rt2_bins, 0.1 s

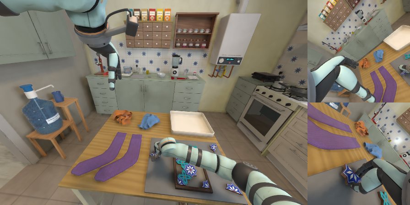R 546 -94 35, 0 0 -100, 98 19 0, 21, tips 13 24 104, 17 57 105, 4 57 105. L 463 68 526, 0 0 -100, -100 0 0, 81, tips 13 10 103, 18 -89 104, 3 -90 105. Base. Camera 150 -3 622, 87 -13 -48, -13 -99 2

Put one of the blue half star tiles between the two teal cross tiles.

0 127 126 136 128 128 131 237 128 128 128 128 128 128 128 128 128 128 128 128 128 128 128 0 128 128 128 128 128 128 128 128 128 128 128 128
